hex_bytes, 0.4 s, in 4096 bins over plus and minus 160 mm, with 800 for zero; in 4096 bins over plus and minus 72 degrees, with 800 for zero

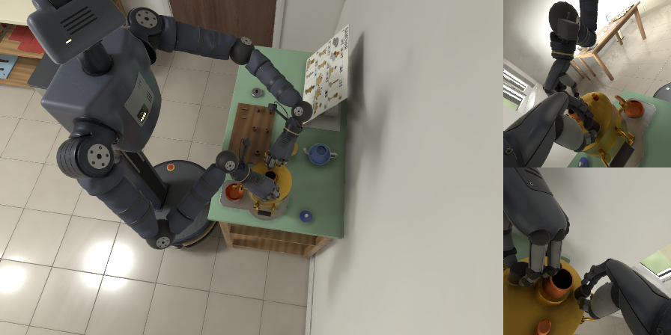R 72 1059 368, 19 98 -8, 90 -21 -39, 20, tips 15 30 124, 23 66 125, 6 64 125, -10 43 56, -22 42 51. L 93 1060 488, -11 98 -17, 52 21 83, 21, tips 15 -28 124, 24 -65 126, 6 -64 125, -10 -43 57, -22 -42 51. Base. Camera 1313, 1 92 40, 100 -1 0

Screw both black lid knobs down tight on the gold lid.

81080880E80382F71BBAC7EF77281C81485F81480084F81380080080080080080080680B8027FF7D0719B497F985480980A7A280A7FF7B98098008007F4800800800800800800
